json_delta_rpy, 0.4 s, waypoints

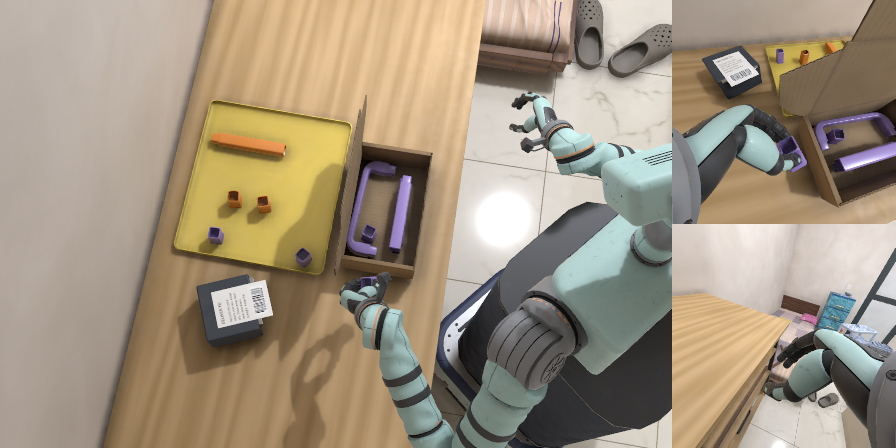R 390 -150 931, 51 24 -83, 61 -78 15, 33, tips 13 16 104, 18 62 105, 4 62 105. L 322 315 915, 21 -67 -71, -63 -65 43, 20, tips 13 -23 104, 17 -55 105, 3 -56 105. Base. Camera 39 591 2567, 24 -18 -95, -64 -76 -2

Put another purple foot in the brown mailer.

{"right": {"position": {"x": 1.4, "y": -0.4, "z": -0.3}, "thumb": {"thumb_x": 0.2, "thumb_y": -0.4, "thumb_z": 0.0}, "index": {"index_x": 0.0, "index_y": 0.1, "index_z": 0.0}, "middle": {"middle_x": 0.0, "middle_y": -0.1, "middle_z": 0.0}}, "left": {"position": {"x": 86.6, "y": -114.8, "z": -3.4}, "rotation": {"roll": 14.8, "pitch": -2.9, "yaw": 10.6}, "grip": 0.06, "thumb": {"thumb_x": 2.1, "thumb_y": -20.0, "thumb_z": -6.8}, "index": {"index_x": -0.1, "index_y": 12.5, "index_z": -4.0}, "middle": {"middle_x": 0.3, "middle_y": 6.8, "middle_z": -2.2}}, "base": {"forward": 0.0, "left": 0.1, "turn_left": 0.0}}
